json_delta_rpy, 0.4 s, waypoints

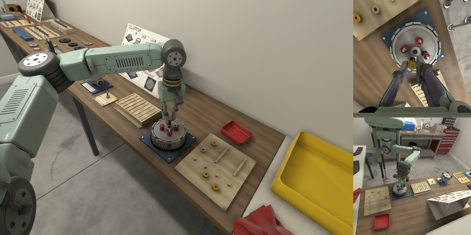R 710 135 105, 0 0 -100, -94 34 0, 20. Base. Camera 378 -246 547, 52 54 -66, 76 -64 8

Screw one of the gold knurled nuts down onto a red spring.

{"arm": {"position": {"x": -0.7, "y": -0.9, "z": 0.0}, "rotation": {"roll": 0.2, "pitch": -0.1, "yaw": -31.5}, "grip": 0.29}}
